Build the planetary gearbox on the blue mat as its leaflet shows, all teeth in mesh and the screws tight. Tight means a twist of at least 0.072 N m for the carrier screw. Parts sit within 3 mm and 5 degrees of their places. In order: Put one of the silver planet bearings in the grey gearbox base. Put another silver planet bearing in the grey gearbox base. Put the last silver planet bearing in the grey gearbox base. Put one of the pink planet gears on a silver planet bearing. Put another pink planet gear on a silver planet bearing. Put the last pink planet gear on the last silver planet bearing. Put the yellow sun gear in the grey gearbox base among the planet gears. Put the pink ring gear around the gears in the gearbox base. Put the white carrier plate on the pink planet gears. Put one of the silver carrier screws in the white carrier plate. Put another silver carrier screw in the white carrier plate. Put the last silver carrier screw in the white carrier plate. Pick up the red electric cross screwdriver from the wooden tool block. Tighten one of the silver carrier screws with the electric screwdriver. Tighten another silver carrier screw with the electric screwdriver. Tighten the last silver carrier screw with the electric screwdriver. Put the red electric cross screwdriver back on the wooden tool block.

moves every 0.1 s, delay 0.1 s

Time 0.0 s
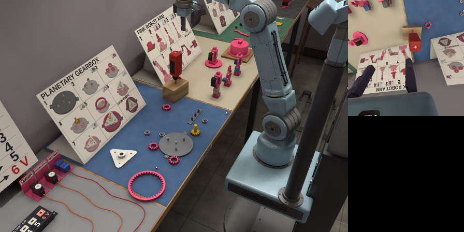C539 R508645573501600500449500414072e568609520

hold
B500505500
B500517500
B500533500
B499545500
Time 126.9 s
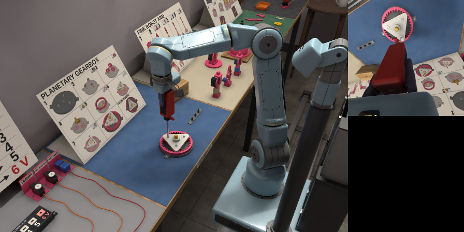C539 R486677487500600499436499423042e567618491

hold
R500503501
R500498501
R501492501
R501485500
R504482494
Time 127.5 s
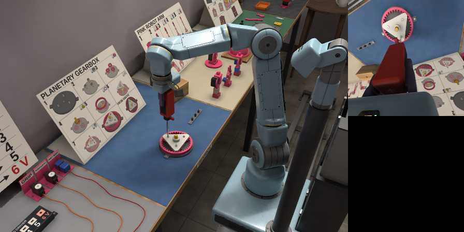C539 R486677488500600498436499424042e568618491

R508480487
R514479477500502499500
R516488474e513492464
R514501477e511494449
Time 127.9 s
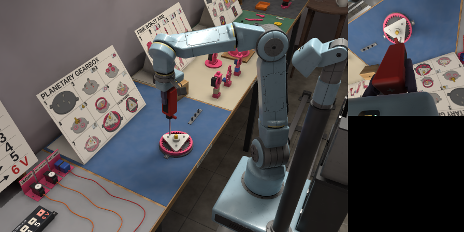C539 R490672482499600499434498425042e571616482

R511503481e505498433
R506504488e499502445
R503505495e499502476
R501505501e499500496
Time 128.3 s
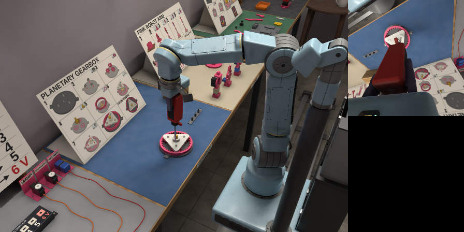C539 R494672475500600498434498425042e574615459

hold
hold
hold
R501501499
R501503499
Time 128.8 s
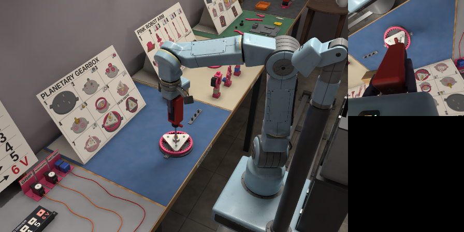C539 R494674474500600498434499425042e573615458

R500503499
R500503501
R500503500
R500504500
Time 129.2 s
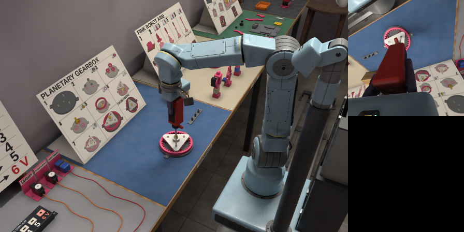C539 R494676474500600498434499425042e573615458

hold
hold
hold
R500505500
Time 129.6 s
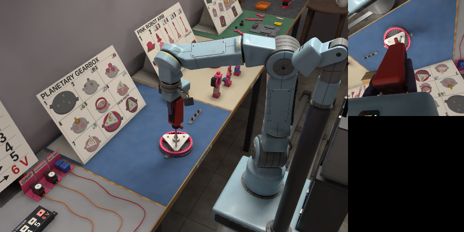C539 R494676474500600498434499425042e573615458

R500507500
hold
hold
R500507501
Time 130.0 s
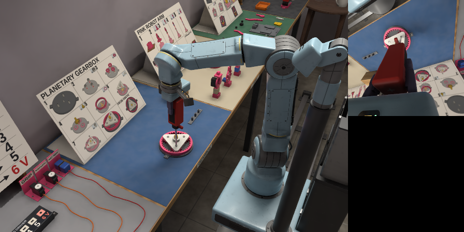C539 R494676474500600498434499425042e573615458

hold
R500507500
R500507500
R500507500
